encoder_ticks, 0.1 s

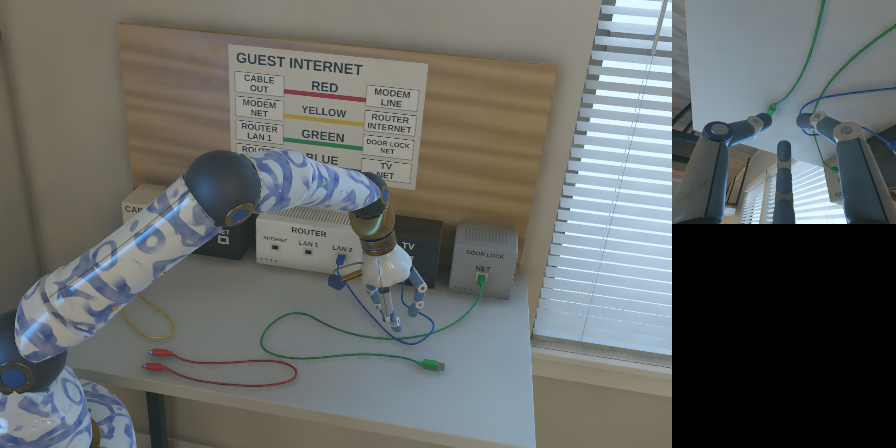R joints 70 46 39 80 -46 53 -15, 455 -466 105, 9 -28 -95, 99 -5 11, 34, tips 0 -25 147, 21 13 147, -22 13 147. Torso joints 506. Base. Camera -616 -497 848, 87 12 -47, 16 -99 4
2849,2575,2490,2959,1528,2651,1875,34,0,-25,147,21,13,147,-22,13,147,506,0,0,2048

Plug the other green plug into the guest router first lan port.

2845,2617,2478,2906,1524,2654,1847,34,0,-25,147,21,13,147,-21,13,147,506,0,0,2048
